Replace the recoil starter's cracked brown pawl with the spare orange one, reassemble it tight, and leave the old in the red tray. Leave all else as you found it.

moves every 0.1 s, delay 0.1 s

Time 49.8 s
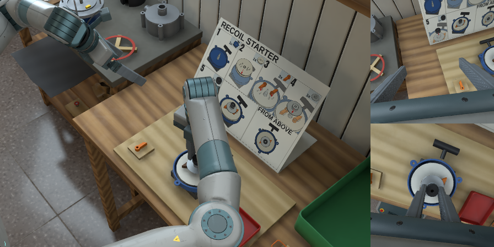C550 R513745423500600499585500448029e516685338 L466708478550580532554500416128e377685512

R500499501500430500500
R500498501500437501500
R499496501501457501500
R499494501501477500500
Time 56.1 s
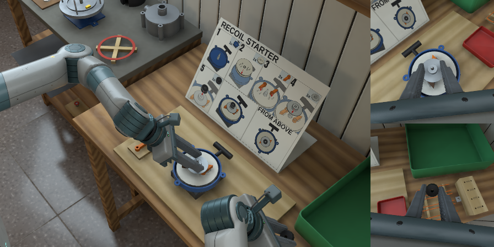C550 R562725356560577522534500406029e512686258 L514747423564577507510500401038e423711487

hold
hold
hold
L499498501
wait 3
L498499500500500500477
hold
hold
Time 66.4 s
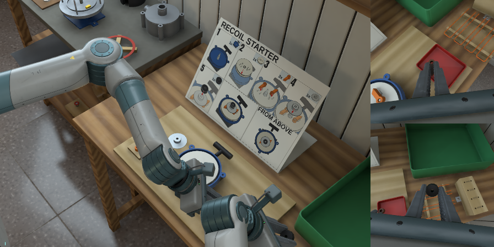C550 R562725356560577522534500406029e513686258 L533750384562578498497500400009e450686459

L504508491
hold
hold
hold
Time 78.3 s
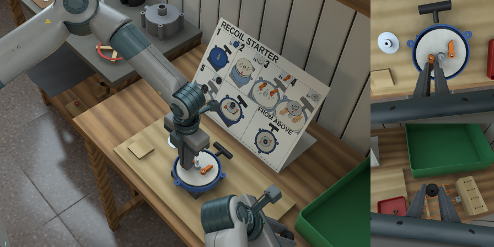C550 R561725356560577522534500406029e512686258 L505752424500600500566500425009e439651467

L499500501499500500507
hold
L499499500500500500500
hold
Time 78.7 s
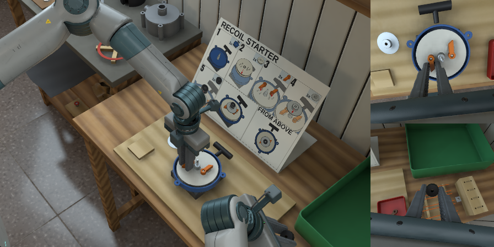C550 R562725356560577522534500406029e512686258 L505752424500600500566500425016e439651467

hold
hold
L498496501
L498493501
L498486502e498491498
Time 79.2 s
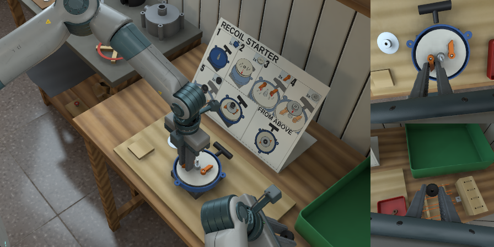C550 R562725356560577522534500406029e512686258 L505752424500600500566500425016e439651467

L498481504501501498500e495487500
L496478511502503494500
L494479519504506489528
L490485532507510484500
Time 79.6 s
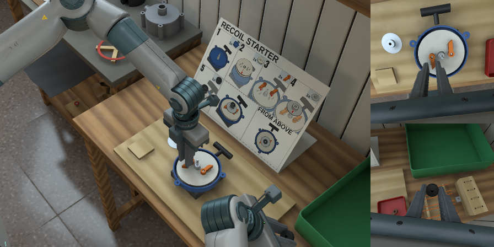C550 R562725356560577522534500406029e512686258 L505747425502600501565499424016e437647468

L488492541510513479500
L486500547512515476500
L485506548514515474500
L485512545515515475500
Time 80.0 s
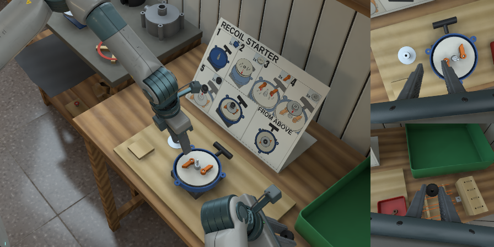C550 R561725356560577522534500406029e512686258 L502744437523597509554495416044e425639477

L486516540515514476500e466531543
L489518533513512479500e470549545
L492518527511510483500e474557541
L495515518508506488500e482548529
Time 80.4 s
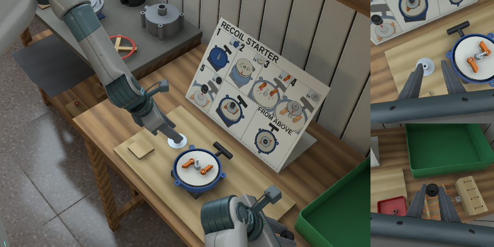C550 R561725356560577522534500406029e512686258 L497749451550584518539497408044e413645490

L497511510505503493500e489535518
L498506504503501496500e495523510
hold
hold
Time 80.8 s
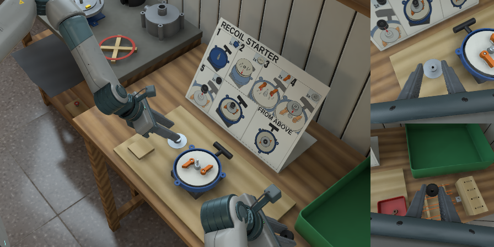C550 R561725356560577522534500406029e512686258 L496754456560577521534500406044e408658498

hold
hold
L501503501500500500494
L503507502e500515504
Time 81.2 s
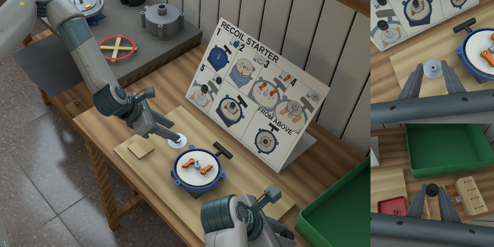C550 R561725356560577522534500406029e512686258 L496754456560577522534500406044e408660498

L505513502500501500500e500524505
L507517503
L507518503
L505517502
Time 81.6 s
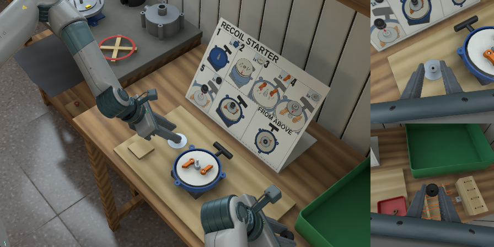C550 R561725356560577522534500406029e512686258 L498757457560577521533500406038e408665499

L503513501
L502510501
hold
hold
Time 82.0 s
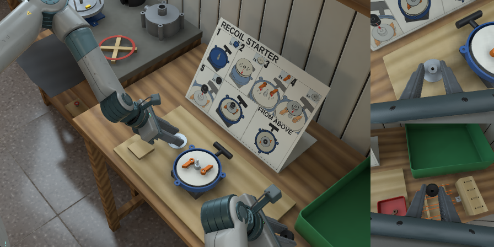C550 R561725356560577522534500406029e512686258 L500763457560577521533500406038e410670499

hold
hold
L499499500500500500477
hold
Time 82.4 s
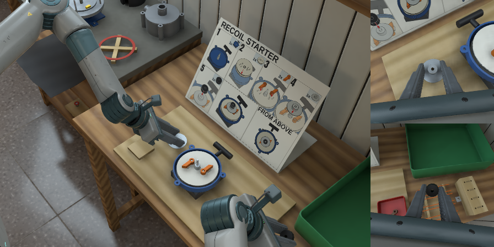C550 R561725356560577522534500406029e512686258 L500763458561577521533500406038e410671499

hold
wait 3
L499497500
L499493500
L499485499500501500500
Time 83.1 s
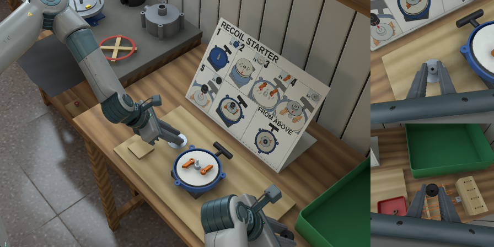C550 R561725356560577522534500406029e512686258 L500763458560577521533500406023e410670499

L500476497500502500500e497481499
L502464493500504500500e496470497
L504455488500505500500e498465494
L507450479500506500500e501464491
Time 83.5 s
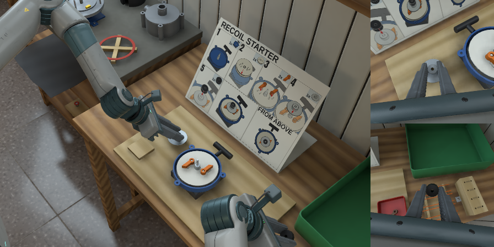C550 R561725356560577522534500406029e512686258 L500757457561577520531500405023e409665499

L510451472499507500500e506464486
L514459463500507501500e515470482
L518468457500508500500e523476477
L520480451500508500500e530485474
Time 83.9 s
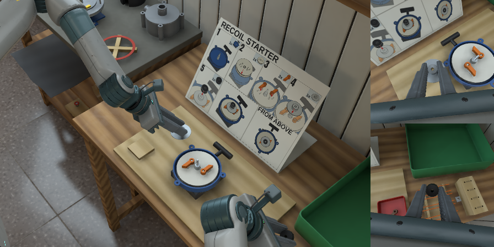C550 R561725356560577522534500406029e512686258 L504742449562577515524500403023e410653495

L521488450500508499500e533492473
L519497452499507499500e532499475
L517502458499506499500
L512505467499505499500
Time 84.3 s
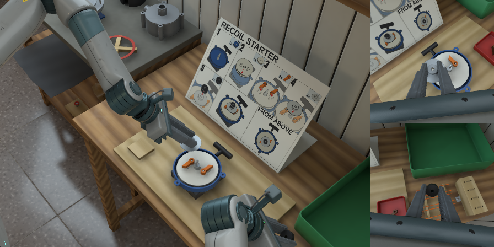C550 R562725356560577522534500406029e512686258 L511737433563577510516500401023e420649487

L509506476500504499500
L504506486
L501505493
L499503498500501500500
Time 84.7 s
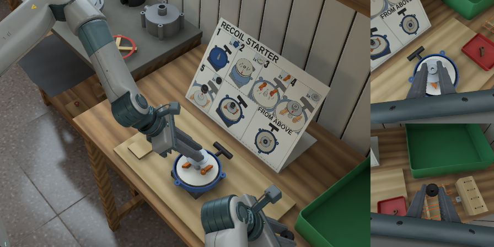C550 R562725356560577522534500406029e512686258 L515739424564577507511500401023e426651482

hold
hold
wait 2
L499500501
L499502501
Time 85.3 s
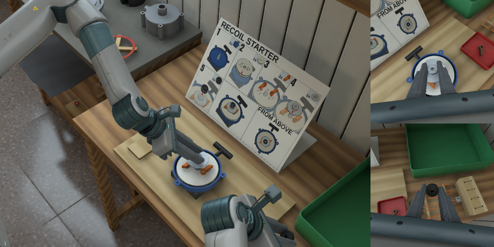C550 R562725356560577522534500406029e512686258 L515740423564577506510500400023e427652482

L499504501
L499505501
L498506501
L498506500
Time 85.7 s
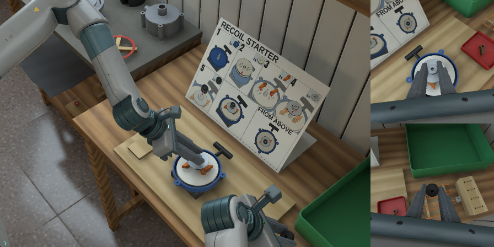C550 R562725356560577522534500406029e512686258 L515741423564577506510500400023e427653482

L498506500e504504497
L499506500
L499506500
L499506500
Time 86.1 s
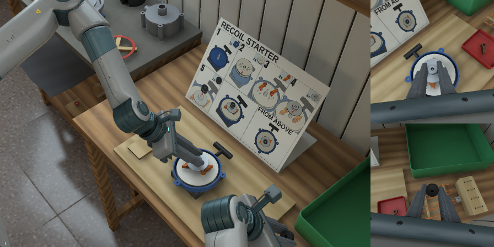C550 R562725356560577522534500406029e512686258 L515744423564577506510500400023e428655482

L498506500
L498506501
L499505500
L499505500
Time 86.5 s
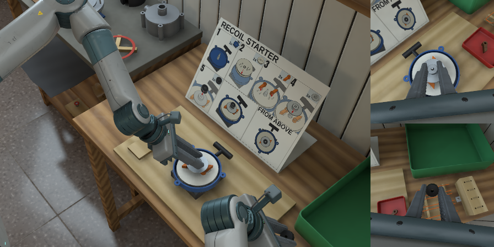C550 R562725356560577522534500406029e512686258 L515746423564577506510500400023e428656482

L499503500
hold
hold
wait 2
L498500500500500500517
